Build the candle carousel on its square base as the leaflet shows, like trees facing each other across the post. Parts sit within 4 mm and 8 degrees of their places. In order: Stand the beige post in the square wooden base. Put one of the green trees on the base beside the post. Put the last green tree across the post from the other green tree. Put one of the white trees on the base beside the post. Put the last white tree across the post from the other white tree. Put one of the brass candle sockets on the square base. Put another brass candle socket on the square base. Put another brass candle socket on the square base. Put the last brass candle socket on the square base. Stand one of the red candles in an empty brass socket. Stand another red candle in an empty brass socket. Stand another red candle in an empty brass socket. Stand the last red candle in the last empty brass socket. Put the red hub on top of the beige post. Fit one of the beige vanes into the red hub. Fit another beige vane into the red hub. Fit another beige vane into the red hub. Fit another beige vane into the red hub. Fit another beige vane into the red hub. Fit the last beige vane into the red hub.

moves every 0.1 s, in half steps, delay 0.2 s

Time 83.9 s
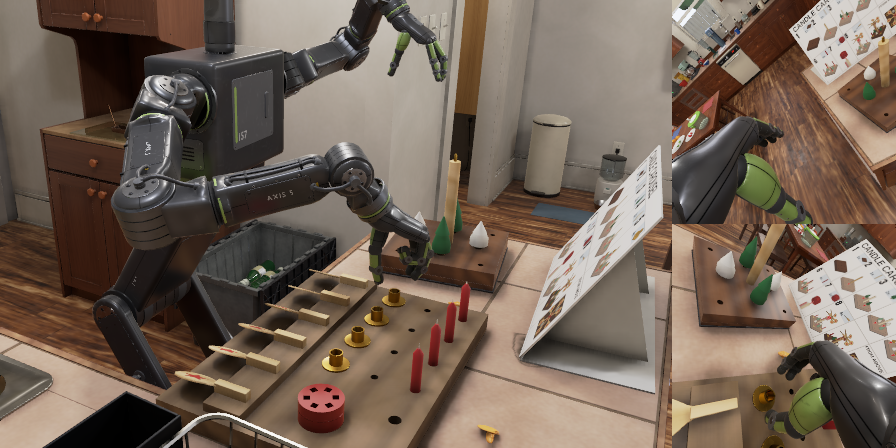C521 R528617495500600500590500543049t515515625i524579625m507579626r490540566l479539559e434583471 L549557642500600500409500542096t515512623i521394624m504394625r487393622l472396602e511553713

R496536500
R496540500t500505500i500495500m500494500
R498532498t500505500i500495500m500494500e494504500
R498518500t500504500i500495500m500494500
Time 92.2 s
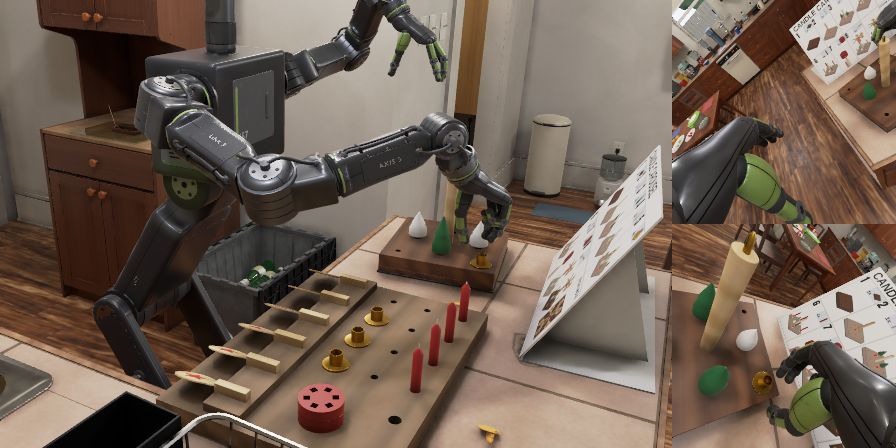C521 R565610522500600496590502543036t515521624i524572625m507573625r490540566l479539559e476580490 L549557643500600500409500542096t515512623i521394624m504394625r487393622l472396602e511554713

R419488434490500495500e416492450
R421494433490500497500
R421498433490500497500
R421500435490500495500
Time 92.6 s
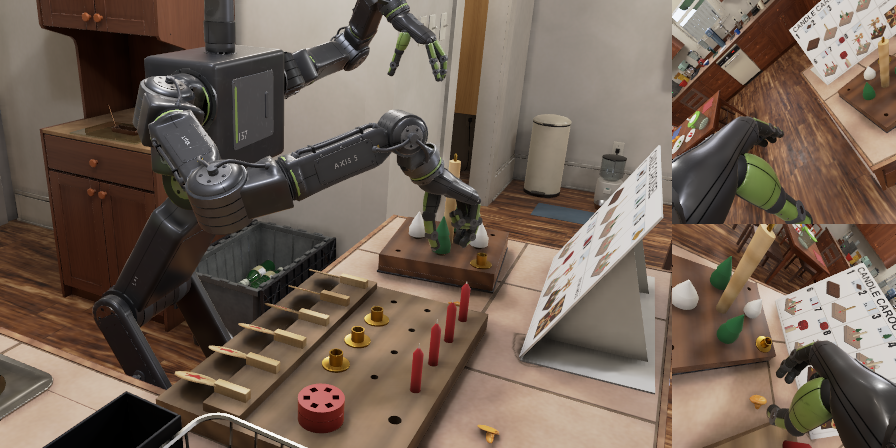C521 R549607507505599488590501543036t515521624i524572625m507573625r490540566l479539560e459579478 L549557643500600500409500542096t515512623i521394624m504394625r487393622l472396602e511553713

R421502433492500495500
R421508433492500497500
R423514437490500497500
R434522447492500497500
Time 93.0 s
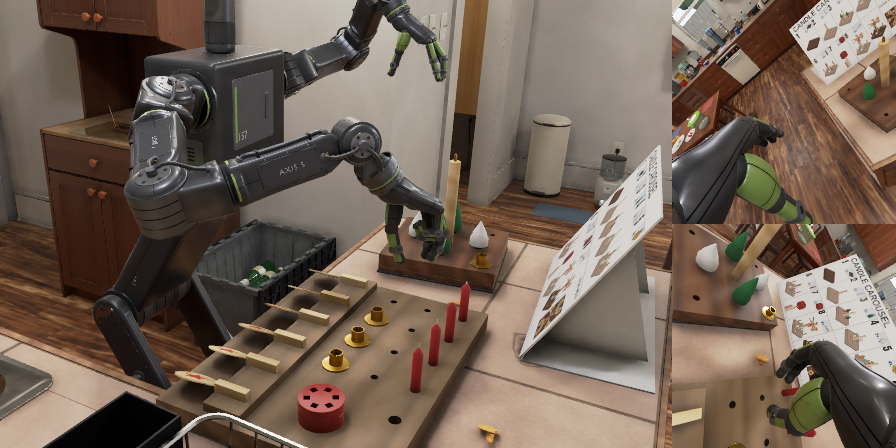C521 R533608492509598481590500543036t515521624i524572625m507573625r490540566l479539560e439579471 L549557643500600500409500542096t515512623i521394624m504394625r487393622l472396602e511553713

R449526458494500496500
R468528474496500498500
R483528487
R494518494498500500500
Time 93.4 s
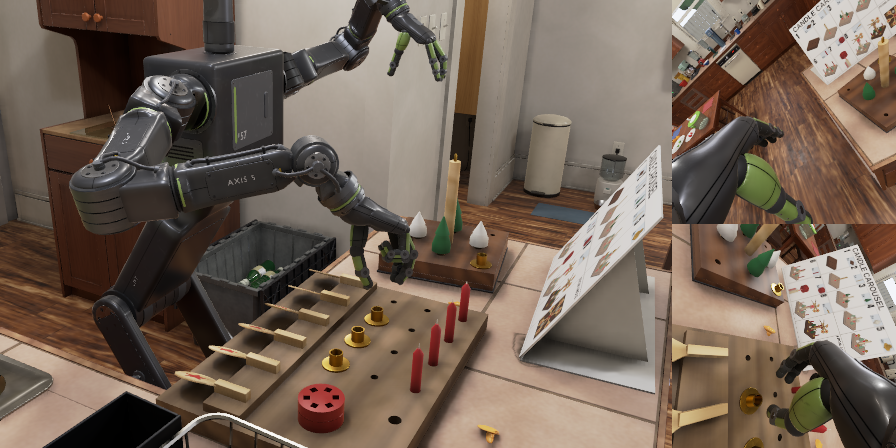C521 R520613480512596476590500543036t515521624i524572625m507573625r490540566l479539560e421577469 L549557642500600500409500542096t515512623i521394624m504394625r487393622l472396602e511553713

hold
hold
hold
hold
hold
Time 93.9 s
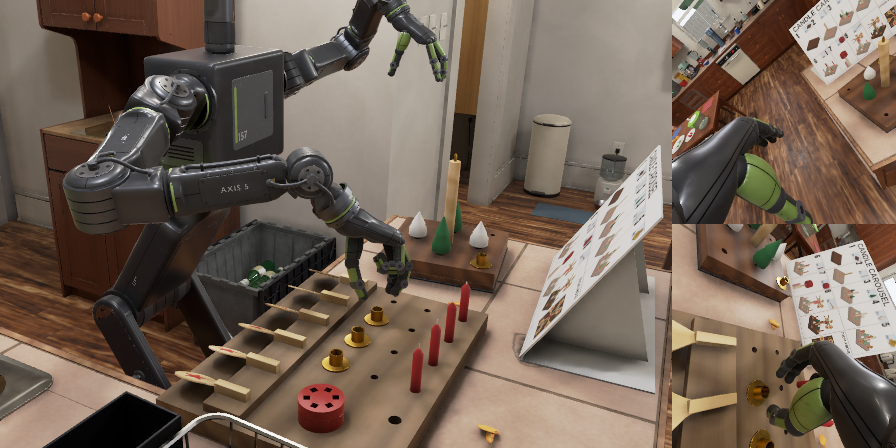C521 R519617479512596475590500543036t515521624i524572625m507573625r490540566l479539560e418577469 L549557642500600500409500542096t515512623i521394624m504394625r487393622l472396602e511553713

R498498502
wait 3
R498516502t500504500i500495500m500495500
R500536504
R500540502t500504500i500495500m500495500
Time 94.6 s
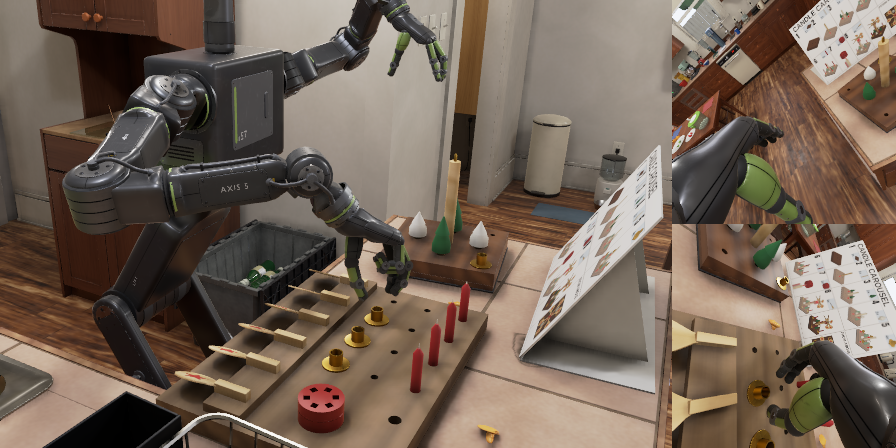C521 R519617479512596475590500543036t515521624i524572625m507572625r490540566l479539560e418577469 L549557642500600500409500542096t515512623i521394624m504394625r487393622l472396602e511553713

R498532502t500503500i500495500m500495500
R498518502t500503500i500495500m500495500
Rt500503500i500495500m500495500
R498498500t499504500i500495500m500495500
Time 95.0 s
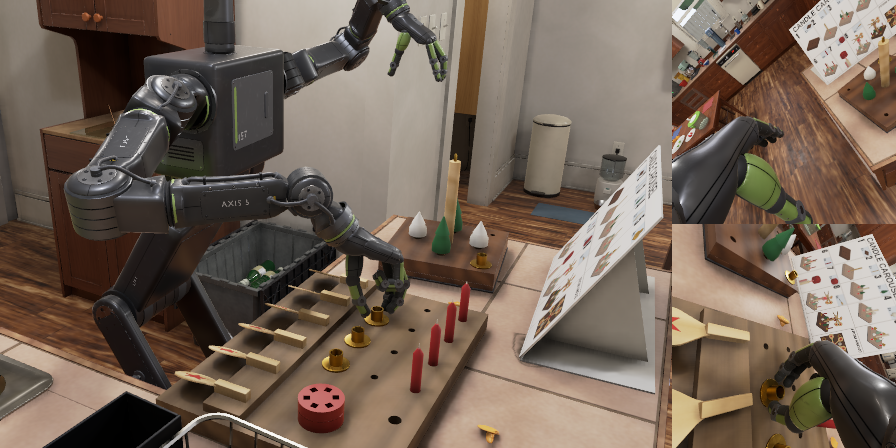C521 R519625480512596475590500543024t515526624i524565625m507565625r490540566l479539560e418579469 L549557642500600500409500542096t515512623i521394624m504394625r487393622l472396602e511553713

Ri500495500m500495500
Rt500504500i500495500m500495500
Rt500499500i500494500m499500500
Rt500504499i499498499m499498499
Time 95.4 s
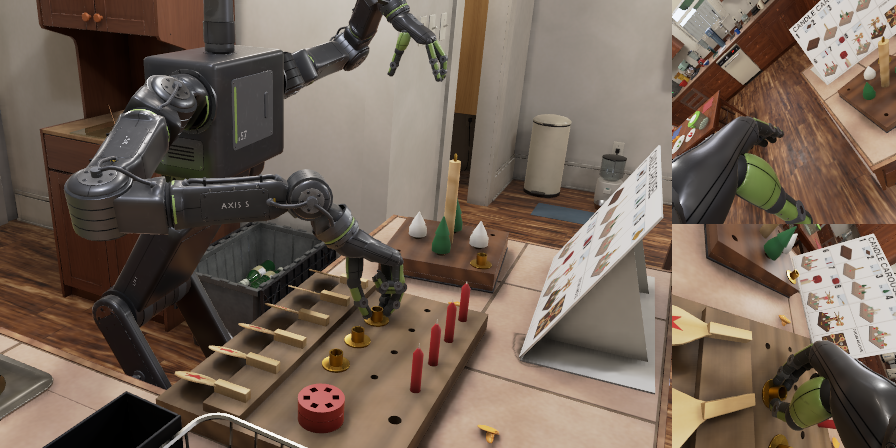C521 R519625480512596475590500543015t515529624i524559626m507560626r490540566l479539560e418579469 L549557642500600500409500542096t515512623i521394624m504394625r487393622l472396602e511553713

Rt501510497i499496498m500495497r500501498l500501498
Rt501512497r500500497l501500497
Rt501509497m500496498r500500497l501501497
Rt501510497i499495498m499495498r500500497l501501497
Rr500500497
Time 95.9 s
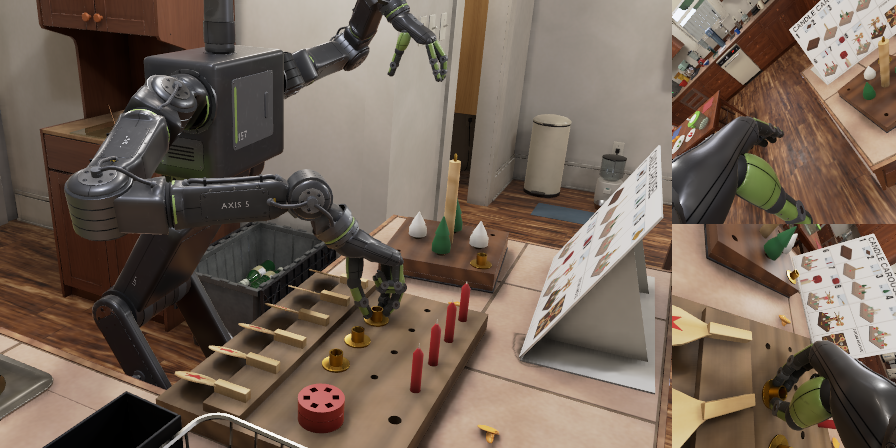C521 R519625480512596475590500543013t515531624i524558625m507559625r490540564l479539558e418579469 L549557642500600500409500542096t515512623i521394624m504394625r487393622l472396602e511553713

R498494500t500509498r500500497l500500498
R498486500r500500497l500500498
R498474500
R498466502r500501497l500501498
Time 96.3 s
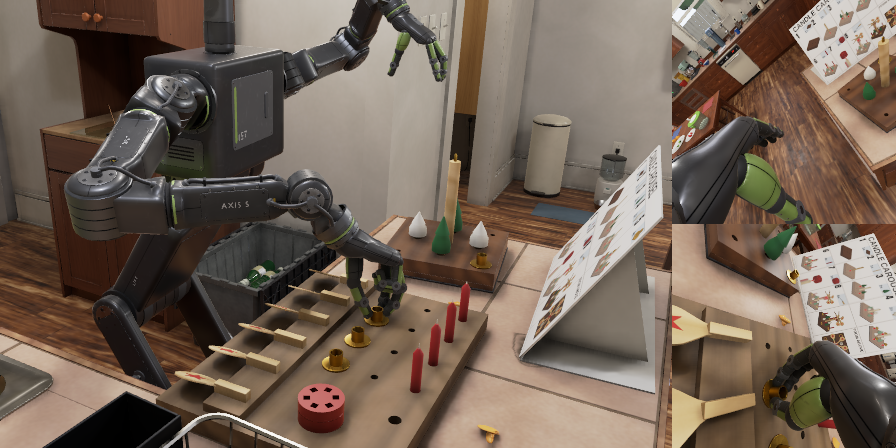C521 R519625480512596475590500543012t515531624i524558625m506559625r490540561l479540555e418579469 L549557642500600500409500542096t515512623i521394624m504394625r487393622l472396602e511553713

R503460508e510488497
R513456519500502500500e522490496
R527454536500504500500t500511497m500494498r499501499l500501499e540496497
R542456555500508500500t500509497i499497499m500495498
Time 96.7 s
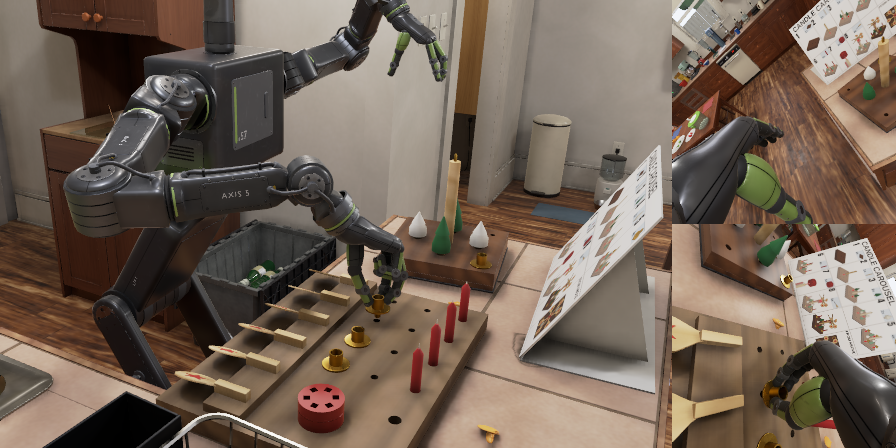C521 R520619480512596475590500543012t515531624i524557625m506559625r490541557l479541552e419577469 L549557642500600500409500542096t515512623i521394624m504394625r487393622l472396602e511553713

R555456570500510500500r500501499
R564464580500510500500r500502499
R566472582500510500500t500510497i499496498m500494497
R566476582500510500500t500512497i499495498m500493497
